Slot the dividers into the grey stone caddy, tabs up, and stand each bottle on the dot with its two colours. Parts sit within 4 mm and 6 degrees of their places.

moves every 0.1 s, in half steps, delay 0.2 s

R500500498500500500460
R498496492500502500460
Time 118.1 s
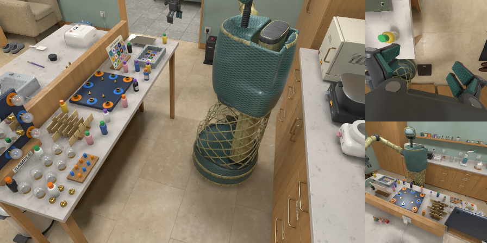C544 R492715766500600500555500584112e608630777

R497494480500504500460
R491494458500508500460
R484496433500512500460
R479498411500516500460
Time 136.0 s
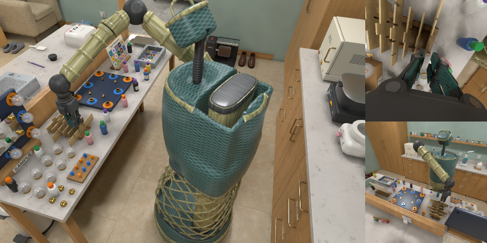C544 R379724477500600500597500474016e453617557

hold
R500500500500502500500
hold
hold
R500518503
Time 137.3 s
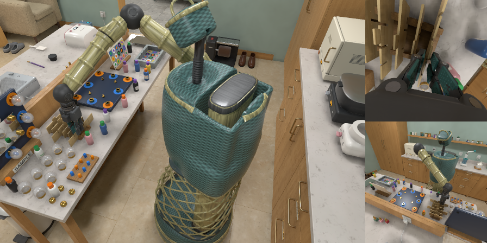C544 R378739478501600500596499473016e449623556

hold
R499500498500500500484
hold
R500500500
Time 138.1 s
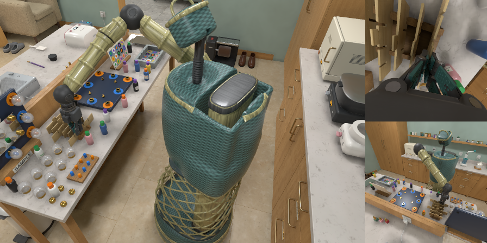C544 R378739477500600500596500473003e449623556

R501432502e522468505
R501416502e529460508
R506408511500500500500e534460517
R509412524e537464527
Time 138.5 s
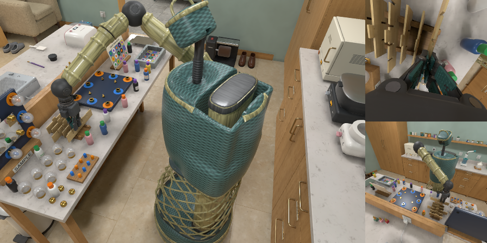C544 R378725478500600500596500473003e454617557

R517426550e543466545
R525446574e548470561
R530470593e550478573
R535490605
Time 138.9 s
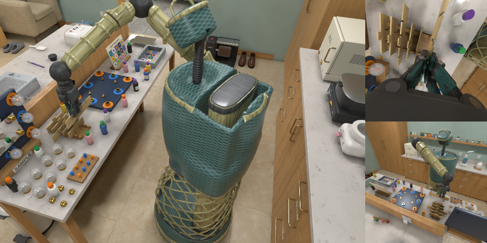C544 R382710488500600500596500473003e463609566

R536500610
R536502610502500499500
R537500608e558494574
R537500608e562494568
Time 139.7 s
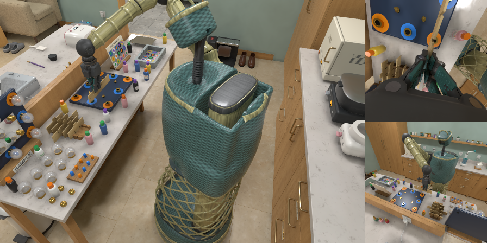C544 R397708534500600500596500473003e488608600

R537500608e567506556
R537500608
R537498608
R536498610503500500500
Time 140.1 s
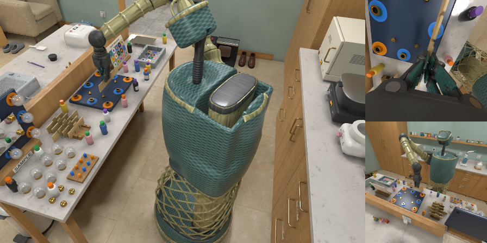C544 R405709558500600500596500473003e503610614

R534500611
R534500608
R536500610
R537498608502500499500
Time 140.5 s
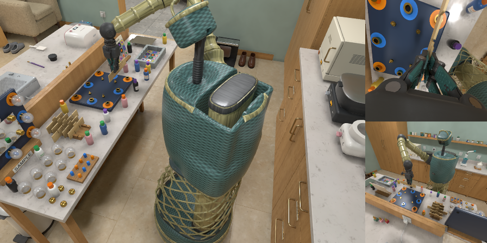C544 R413709581499600501596501473003e519615626

R536498610
R534498608e561518529
R534498608
R537498608
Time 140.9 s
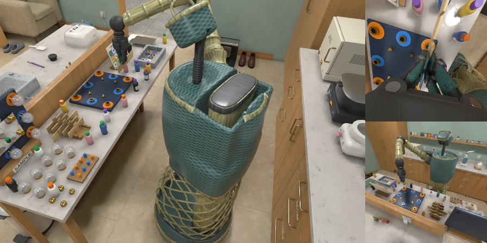C544 R421709605500600501596500473003e533620634

R536500610
R536500610503500500500
R534498608
R536498607
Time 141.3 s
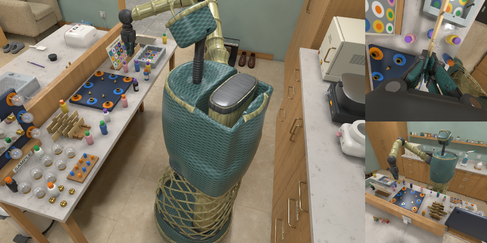C544 R428709629500600501596501473003e546626640

R536500607
R534500608502500499500
R533498604
R532500595
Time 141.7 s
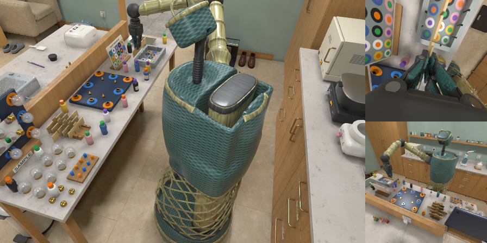C544 R436709652500600501596501473003e555632643

R525516577
R517534558
R510552535
R505558519503500500500
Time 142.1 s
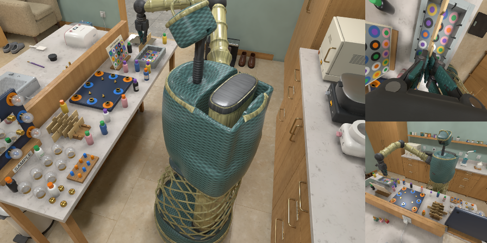C544 R442712669500600501596500473003e559637646

R502554506
R500542500
R499522498
hold
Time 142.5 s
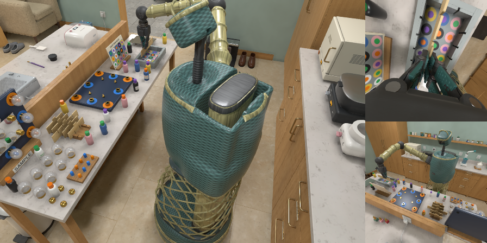C544 R443724672500600502596501473003e558641648

hold
hold
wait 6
R502504496500500497500
R502508493
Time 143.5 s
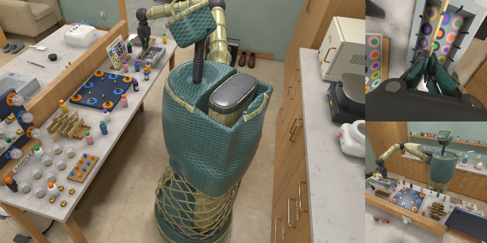C544 R443725672500600502596501473003e558642648

R501514494
R500518497
R500514497
R499508496
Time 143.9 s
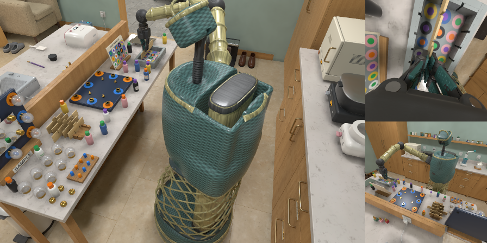C544 R443728672501600502596500473003e558642648

R499506496
R499510496
R500508497
hold
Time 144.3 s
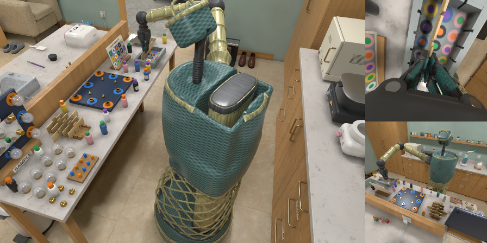C544 R443730671501600503596500473003e557643648

R499500498
hold
hold
R500508500498500501500
R501518502494500502500
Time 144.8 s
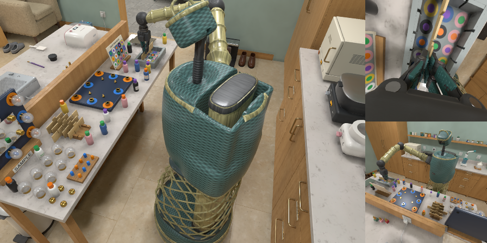C544 R443730671501600503596500473003e557643648

R501528502
R501530502
R500522500
R499510498
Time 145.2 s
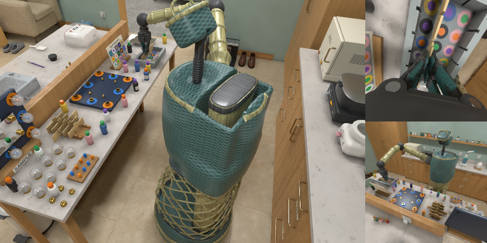C544 R443735672500600500596500474003e557646649

R499504498
R502500499
R502500499
hold
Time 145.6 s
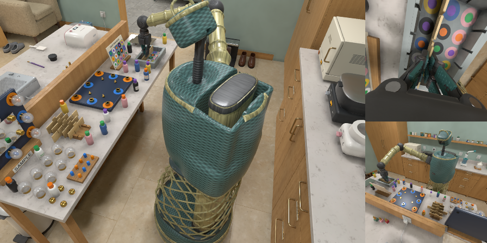C544 R443737672500600500596500473003e557646650

R499500498
hold
R499500498500498500510
hold
hold
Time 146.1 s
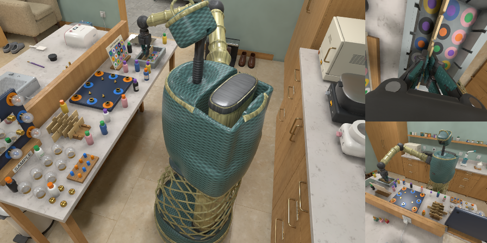C544 R443737672500600500597500474006e557646650

hold
R499486498
R499466498
R502442499
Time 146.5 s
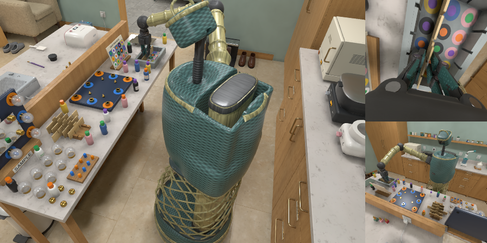C544 R443737672500600500597500474016e557646650

R502422499
R497418492
R491430482
R483456465
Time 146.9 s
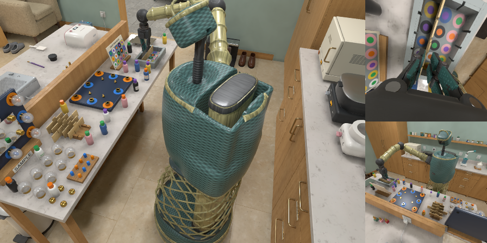C544 R443722671500600500597500474016e559641648

R473480443
R464494422
R458500408500502500500
R453500402
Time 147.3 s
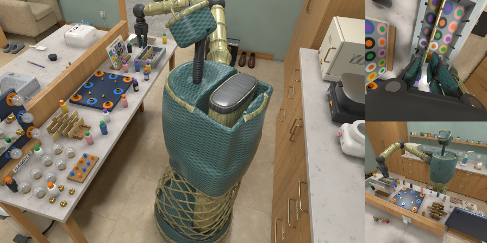C544 R438716660500600500597500474016e555637646

R453500399
R452500398
R452500398
R451498399
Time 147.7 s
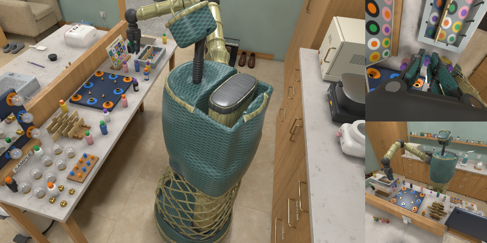C544 R428716639500600500596500473016e545631643

R452498400
R452498400
R453500399e435474470
R453500399
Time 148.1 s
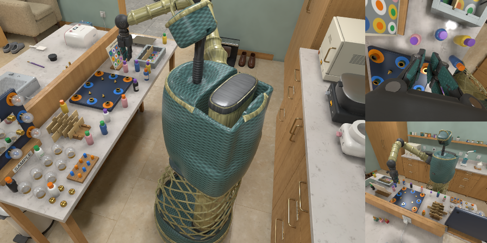C544 R418716617500600500596500473016e532626638

R453498399
R453498399
R452500400
R452500400
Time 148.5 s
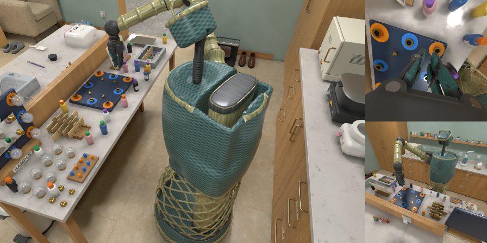C544 R408716596500600500596500473016e517621630

R453500399
R455500401
R453498399e431486448
R453500399e431486442
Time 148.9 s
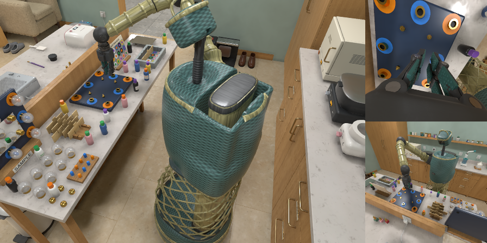C544 R398716574500600500596500473016e501619620

R453500399
R453500402
R453498402
R453498399
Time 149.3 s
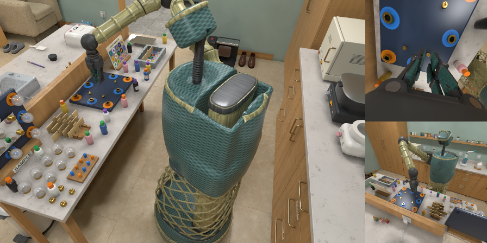C544 R388716553501600500596500473016e486617608

R453500399e437498433
R453500399e439500429
R455500401e441506429
R455502401e441512429
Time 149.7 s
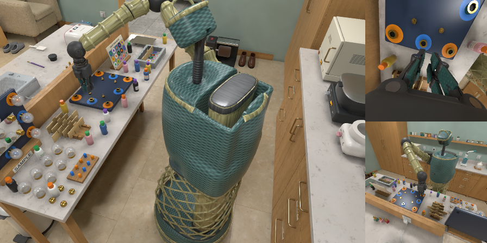C544 R377716531500600500596500473016e472617593

R455500401e445512427
R453500399e448512424
R453500399e448516421
R454498404e452518423
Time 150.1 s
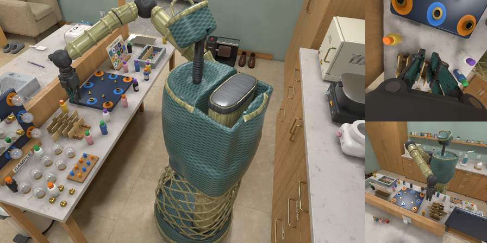C544 R368716510501600500596500473016e460620577

R458500408e456520425
R464510422e462524433
R470524437
R480534455
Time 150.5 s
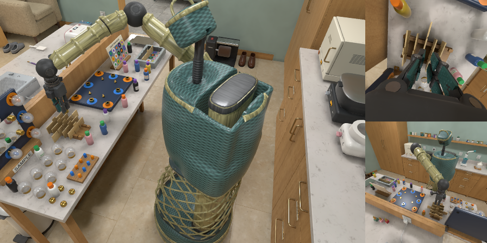C544 R358717490501600500596499473016e450624560

R487538474
R494532489
R499516498
R501504502
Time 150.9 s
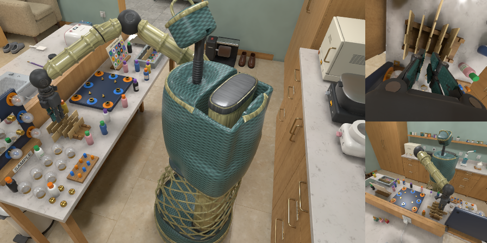C544 R355724484500600500596500473016e445630555

hold
hold
hold
hold
hold
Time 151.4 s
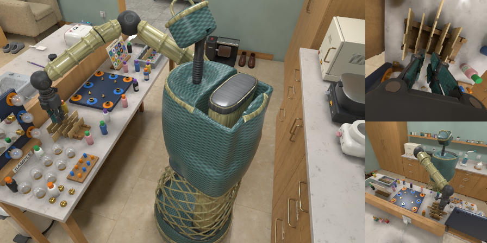C544 R355725484500600500596500473016e445630555

R501498504
hold
R500500500
R500500497
hold
R500502500
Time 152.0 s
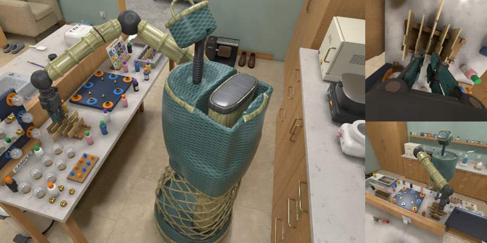C544 R355725484500600500596500473016e445630555

R500516497
R499534496
R499550496
R499556498e488522494
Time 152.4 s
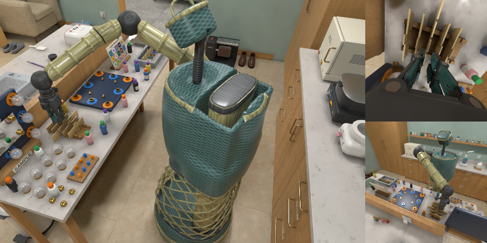C544 R355727484500600500596500473016e444632555

R500546500e489516493
R502530499
R502516499
hold
